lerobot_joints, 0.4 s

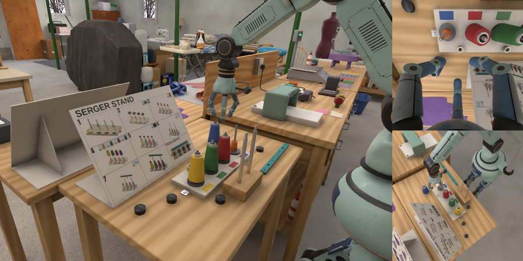R joints -4 26 95 0 51 -60, 506 37 178, 0 1 -100, 44 90 1, 52, tips 0 -33 147, 30 17 146, -30 17 147. Torso joints 279. Camera 38 811 505, 55 -73 -41, -78 -62 5
{"j1.pos": -3.8, "j2.pos": 26.0, "j3.pos": 95.2, "j4.pos": 0.1, "j5.pos": 51.3, "j6.pos": -60.0, "grip.pos": 36, "thumb_x.pos": 0.0, "thumb_y.pos": -33.4, "thumb_z.pos": 146.9, "index_x.pos": 29.5, "index_y.pos": 16.7, "index_z.pos": 146.2, "middle_x.pos": -29.6, "middle_y.pos": 17.1, "middle_z.pos": 146.9, "t1.pos": 279.5}

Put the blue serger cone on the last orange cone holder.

{"j1.pos": 3.0, "j2.pos": 36.6, "j3.pos": 79.4, "j4.pos": 1.0, "j5.pos": 56.3, "j6.pos": -67.1, "grip.pos": 37, "thumb_x.pos": 0.0, "thumb_y.pos": -34.4, "thumb_z.pos": 146.9, "index_x.pos": 29.7, "index_y.pos": 17.0, "index_z.pos": 146.2, "middle_x.pos": -29.5, "middle_y.pos": 17.1, "middle_z.pos": 147.0, "t1.pos": 279.5}
